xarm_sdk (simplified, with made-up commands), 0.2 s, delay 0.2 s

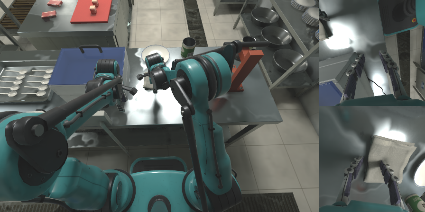R 589 5 24, 16 -1 -99, 99 -4 16, 54. L 419 169 121, 0 1 -100, -100 6 0, 47. Camera 44 -1 798, 47 -1 -88, -3 -100 0
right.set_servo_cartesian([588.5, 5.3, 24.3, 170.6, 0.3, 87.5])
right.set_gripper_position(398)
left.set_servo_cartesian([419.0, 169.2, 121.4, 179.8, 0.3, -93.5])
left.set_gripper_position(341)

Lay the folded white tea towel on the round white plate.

right.set_servo_cartesian([603.8, 4.5, 22.9, 170.0, 0.3, 87.5])
right.set_gripper_position(180)
left.set_servo_cartesian([420.5, 169.1, 120.9, 179.8, 0.3, -93.5])
